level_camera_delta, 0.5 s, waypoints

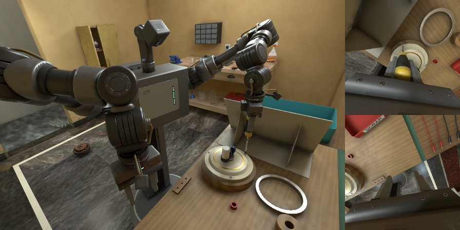R -105 386 288, 0 100 0, -83 0 -56, 56. L 298 404 597, 1 100 0, -23 0 -97, 29. Base. Camera 634, -3 48 88, 100 7 0

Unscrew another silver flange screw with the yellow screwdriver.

R501500499 L500503497500362500471 B500500500
